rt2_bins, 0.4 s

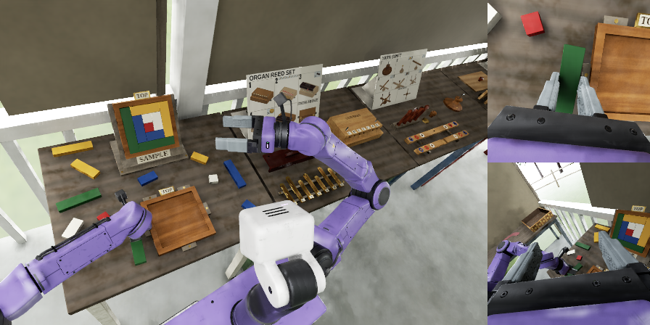R 413 -152 470, 63 73 -26, 69 -68 -24, 94. L 453 87 76, 31 -7 -95, -22 -98 0, 32. Base. Camera 51 189 1003, 39 -49 -78, -56 -80 22

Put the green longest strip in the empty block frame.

0 128 128 128 128 128 128 0 141 78 109 128 129 141 194 128 128 128
